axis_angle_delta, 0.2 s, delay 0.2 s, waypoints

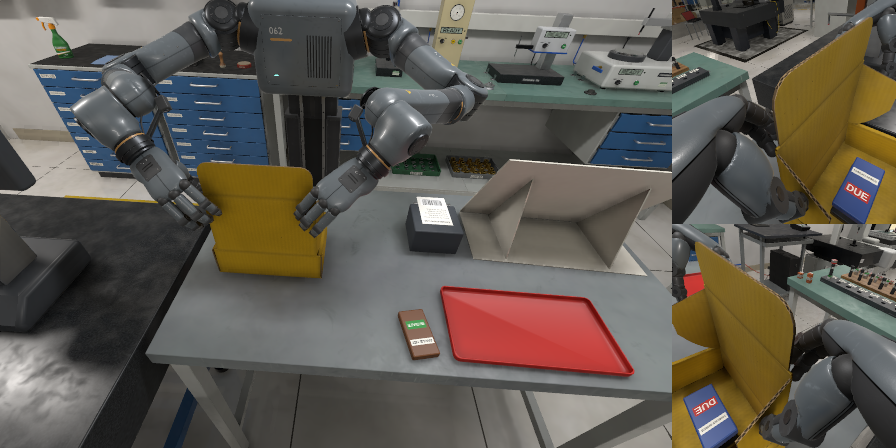R 607 -124 198, -27 42 -87, 83 56 1, 50, tips 16 13 124, 27 80 125, 6 80 125, -16 80 121. L 604 91 198, -26 -42 -87, -84 54 0, 50, tips 16 -13 123, 27 -79 124, 6 -80 124, -16 -81 121. Base. Camera 1075 154 584, -75 -3 -66, -7 100 3

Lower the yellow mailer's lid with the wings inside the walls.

right position: -1.3 0.7 -0.6; rotation: 0.58 0.30 -0.76 0.5; gripper: 5.0; thumb: 0.1 0.1 0.0; index: 0.0 0.0 0.0; middle: 0.0 0.0 0.0; ring: 0.0 0.0 0.0
left position: -1.3 -0.8 -0.6; rotation: 0.43 0.35 0.83 0.5; gripper: 5.0; thumb: 0.1 -0.1 0.0; index: 0.0 0.0 0.0; middle: 0.0 0.0 0.0; ring: 0.0 -0.1 0.0
base: 0.0 0.0 0.0
